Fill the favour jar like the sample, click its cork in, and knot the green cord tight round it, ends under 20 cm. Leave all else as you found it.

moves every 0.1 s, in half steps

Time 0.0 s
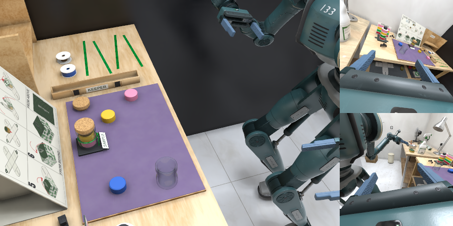C543 R562664519531513406411468466110e594707595 L574668382402519502498478598110e663706427

hold
B504499503
B514496509
B529492518
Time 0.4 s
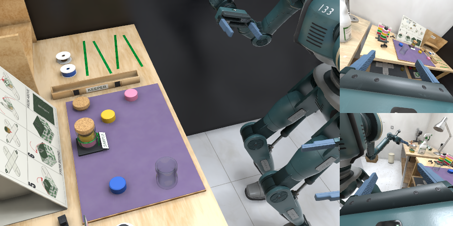C543 R559663518533513406412468465110e591707594 L573668381402519500496478598110e662706427

B543489527
B553487533
B558486537
B559485538
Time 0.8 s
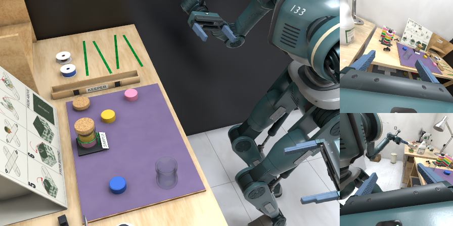C543 R535664514542513410416468456110e563707593 L563668379402519491486478597110e648706433

B557486536
B551487532
B541490526
B527493518
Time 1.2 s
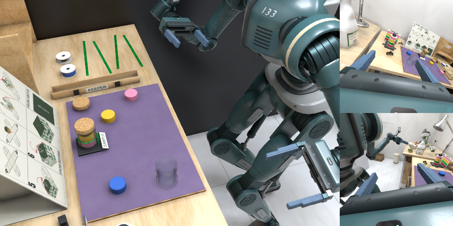C543 R515664507550513414420469449110e533707588 L554668375404519482478478595110e633706437

B512497509
hold
hold
hold
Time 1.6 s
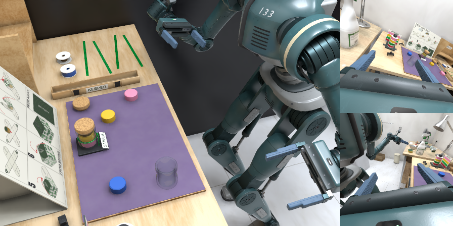C543 R514664507550513415421468448110e529707587 L555668375404519481477478595110e632706438

hold
hold
hold
R486508497509512496496 L489504507500500496500
R469514494518524492493 L478508515500502488497
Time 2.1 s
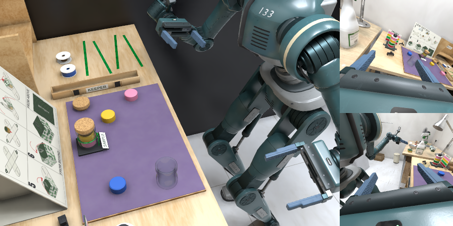C543 R513664506548515413419470450110e529707588 L554669375404520481477479595110e632706437

R463518492521530491500 L469510522500502484500
R463518492521530491496 L467514525499502481500
R465518493522530490500 L462514529499504481500
R465518493524528491497 L461514528500504479496
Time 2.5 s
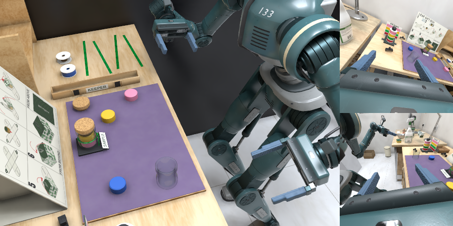C543 R505668505530527408408483465099e528705592 L547671381407532483476482595107e634703433

R465520493523528492500 L461514528500504479500
R465518493521530491496 L462514529500502479500
R464518495522530490500 L462514529500502479500
R465518496522530490496e479488500 L461514528500504479497
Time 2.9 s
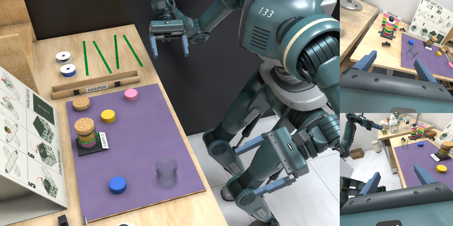C543 R497672503513540409402494483092e524702595 L539674387413546485476485596103e634699425

R464520498523530492500e479488497 L461514528500504479500
R465520496523528492497 L461514528500504479500
R464518498522528490500 L460512530499504481500
R464518498522530490496 L462512529498504480496
